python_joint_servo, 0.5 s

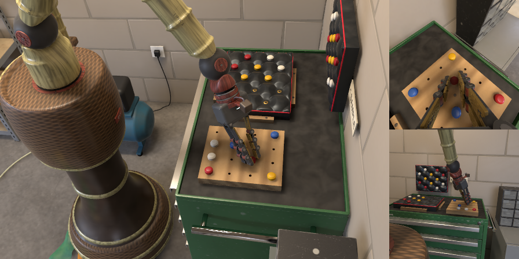R joints 13 30 21 93 -58 18 -97, 707 -232 28, 36 -35 -87, -69 -72 1, 22. Torso joints 334. Camera 770 -910 899, -20 64 -74, 98 18 -11
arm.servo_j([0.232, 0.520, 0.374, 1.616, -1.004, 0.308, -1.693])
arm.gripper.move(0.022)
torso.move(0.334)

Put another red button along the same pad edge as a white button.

arm.servo_j([0.233, 0.502, 0.315, 1.657, -0.909, 0.323, -1.791])
arm.gripper.move(0.000)
